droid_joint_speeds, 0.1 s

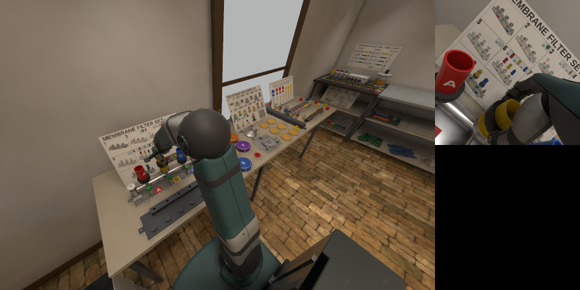R joints -2 17 113 13 0, 605 30 140, 0 0 -100, 100 3 0, 53, tips 15 13 124, 24 80 125, 6 81 125. Torso joints 549. Base. Head -38 41. Camera 7 121 709, 60 -47 -65, -62 -79 0

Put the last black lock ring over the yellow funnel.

[0.00, 0.12, 0.07, -0.19, 0.00, 0.61, 0.000, 0.000, 0.000, 0.000, 0.000, 0.000, 0.000, 0.000, 0.000, 0.000, 0.000, 0.000, 0.00, 0.00, 0.00]
